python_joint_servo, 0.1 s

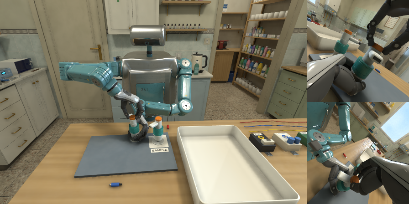R joints 115 43 -95 91 125 -66 -46, 518 -129 152, 2 1 -100, 0 100 1, 21, tips 16 30 124, 25 66 125, 6 66 125. L joints 57 -4 -84 95 -28 -94 157, 523 -132 40, 71 -61 -35, -65 -76 1, 19, tips 15 -28 123, 21 -64 123, 4 -61 123. Torso joints 230. Camera 1135 -111 518, -89 12 -44, 13 99 0
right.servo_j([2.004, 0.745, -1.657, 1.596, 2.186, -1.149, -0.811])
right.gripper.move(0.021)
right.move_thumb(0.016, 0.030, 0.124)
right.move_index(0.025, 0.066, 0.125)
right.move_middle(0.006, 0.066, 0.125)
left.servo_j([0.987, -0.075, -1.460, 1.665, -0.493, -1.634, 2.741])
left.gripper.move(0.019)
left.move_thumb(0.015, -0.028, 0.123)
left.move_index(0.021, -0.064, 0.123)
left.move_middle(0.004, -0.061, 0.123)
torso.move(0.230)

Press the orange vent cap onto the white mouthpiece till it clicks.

right.servo_j([2.024, 0.747, -1.671, 1.634, 2.138, -1.132, -0.783])
right.gripper.move(0.006)
right.move_thumb(0.017, 0.054, 0.116)
right.move_index(0.023, 0.057, 0.123)
right.move_middle(0.006, 0.055, 0.121)
left.servo_j([0.988, -0.072, -1.458, 1.673, -0.491, -1.636, 2.737])
left.gripper.move(0.063)
left.move_thumb(0.016, -0.002, 0.123)
left.move_index(0.021, -0.086, 0.125)
left.move_middle(0.004, -0.088, 0.124)
